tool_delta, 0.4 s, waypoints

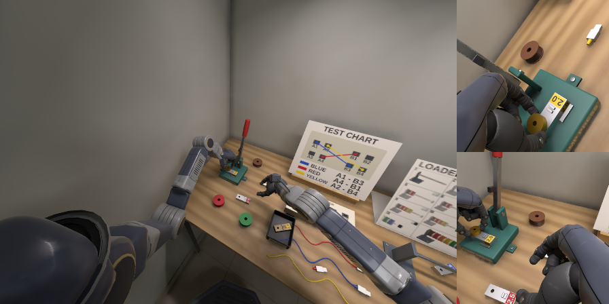R 134 535 355, -56 80 22, 38 0 93, 23, tips 15 20 124, 15 74 126, 6 43 74, -10 41 66, -22 39 59. L -1 603 524, -1 100 0, -82 -1 -57, 11, tips 14 -29 124, 17 -65 125, 6 -44 68, -10 -40 60, -21 -40 54. Base. Camera 665, 0 68 73, 100 0 0

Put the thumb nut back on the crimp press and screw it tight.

R500501500500500500499t500500500i500500500m500500500r500500500l500500500 L500499500501501487504t500503500i500496500m500500501r500500501l500500501 B500500500
